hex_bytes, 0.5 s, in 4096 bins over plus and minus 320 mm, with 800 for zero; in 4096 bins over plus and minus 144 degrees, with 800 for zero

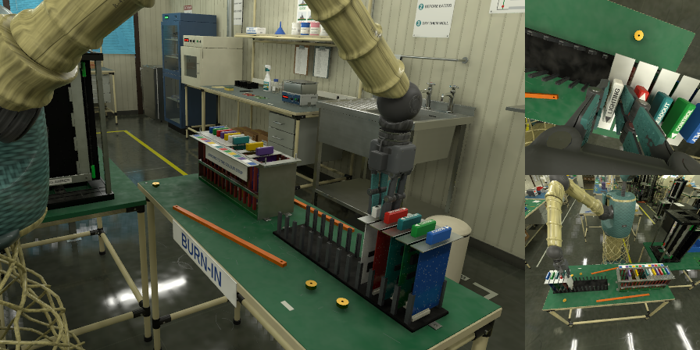R 280 341 832, 0 100 0, 54 0 -84, 21. Base. Camera 538, 1 32 95, 100 -4 0

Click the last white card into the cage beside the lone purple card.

8017FD7FF7FE800800FFF800800800
